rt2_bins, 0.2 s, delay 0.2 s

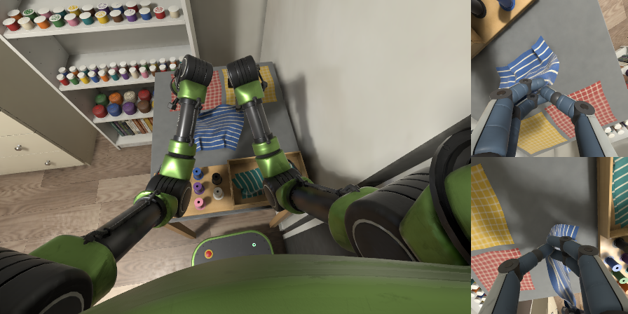R 610 -131 172, 0 -1 -100, -98 19 -1, 0, tips 0 -3 142, 12 5 145, -12 7 143. L 620 61 169, 1 0 -100, 67 74 1, 0, tips 0 -5 140, 12 -15 145, -12 -5 143. Base. Camera 96 -12 808, 43 -8 -90, -18 -98 0

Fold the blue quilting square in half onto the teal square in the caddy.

0 126 128 131 128 128 127 255 128 128 128 128 128 128 128 128 128 126 128 132 127 128 123 255 128 128 128 128 128 128 128 128 128 128 128 128
